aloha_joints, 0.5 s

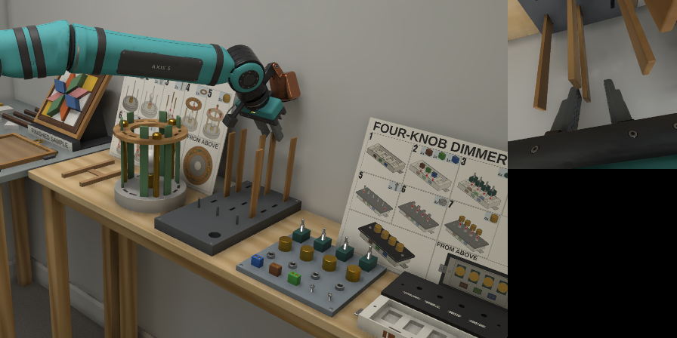R joints 35 17 81 20 49 -33, 821 -464 188, 60 -11 -80, 18 98 0, 32. Camera -409 -1043 619, 83 42 -36, 47 -88 7
[0.611, 0.289, 1.412, 0.341, 0.859, -0.581, 0.29]

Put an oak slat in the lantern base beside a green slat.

[0.611, 0.288, 1.407, 0.340, 0.867, -0.578, 0.00]
